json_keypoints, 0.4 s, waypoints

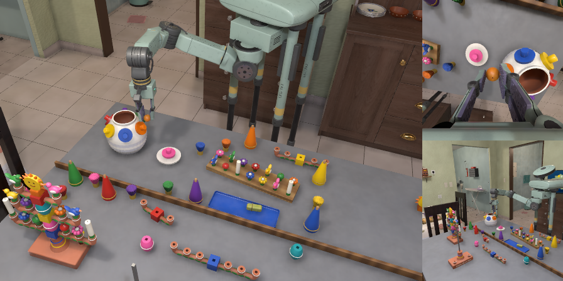R 726 -105 209, -2 3 -100, 51 -86 -3, 27. Base. Camera 1468 773 1085, -60 -45 -66, -63 78 3
{"arm": {"points": [727.8, -108.4, 329.2, 713.5, -84.9, 210.0, 737.7, -125.2, 208.5]}, "base": [0.0, 0.0, 0.000]}

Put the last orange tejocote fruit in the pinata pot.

{"arm": {"points": [741.3, -210.4, 331.2, 729.6, -190.1, 211.4, 752.3, -228.8, 211.0]}, "base": [-0.2, 0.0, 0.000]}
